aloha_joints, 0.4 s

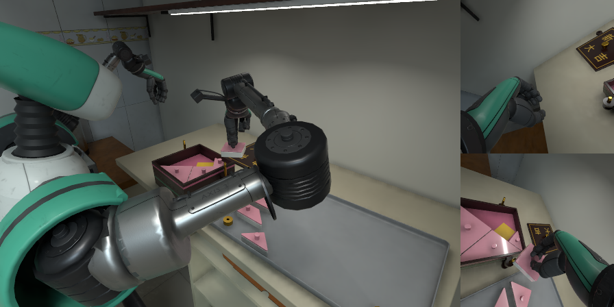R joints 121 33 -94 97 96 -60 20, 540 13 187, -1 -1 -100, 68 73 -1, 6, tips 15 37 124, 24 57 126, 7 59 125, -10 42 58, -22 41 53. L joints 71 69 -21 99 65 -98 24, 528 430 245, 1 0 -100, -98 -18 -1, 18, tips 15 -30 124, 21 -63 125, 4 -63 125, -12 -64 121, -28 -65 109. Torso joints 186. Base. Camera 37 -533 529, 59 66 -46, 73 -68 -3
[1.240, 1.201, -0.361, 1.729, 1.141, -1.709, 0.412, 0.19, 0.015, -0.030, 0.124, 0.021, -0.063, 0.125, 0.004, -0.063, 0.125, -0.012, -0.064, 0.121, -0.028, -0.065, 0.109, 2.114, 0.569, -1.634, 1.686, 1.671, -1.053, 0.341, 0.06, 0.015, 0.037, 0.124, 0.024, 0.057, 0.126, 0.007, 0.059, 0.125, -0.010, 0.042, 0.058, -0.022, 0.041, 0.053, 0.186, 0.000, 0.000, 0.000]

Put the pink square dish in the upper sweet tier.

[1.241, 1.199, -0.361, 1.728, 1.141, -1.710, 0.413, 0.19, 0.015, -0.029, 0.124, 0.021, -0.063, 0.125, 0.004, -0.063, 0.125, -0.012, -0.063, 0.121, -0.028, -0.065, 0.109, 2.049, 0.247, -1.645, 1.489, 1.649, -0.973, 0.329, 0.00, 0.016, 0.043, 0.122, 0.024, 0.055, 0.125, 0.006, 0.056, 0.124, -0.010, 0.042, 0.058, -0.021, 0.041, 0.053, 0.187, 0.000, 0.000, 0.000]
